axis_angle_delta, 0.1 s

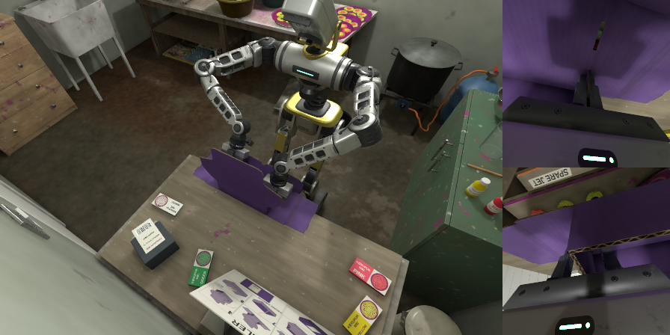R 511 -117 48, 55 3 -84, -4 100 0, 46. L 540 121 35, 31 2 -95, -6 100 0, 2. Base. Camera 983 377 969, -47 -37 -80, -57 82 -5

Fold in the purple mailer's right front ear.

right position: 1.3 0.0 -0.8; rotation: -0.41 0.89 -0.20 0.1
left position: -0.1 0.2 -0.9; rotation: 0.19 -0.88 -0.43 0.1; gripper: 0.0
base: 0.0 0.0 0.0
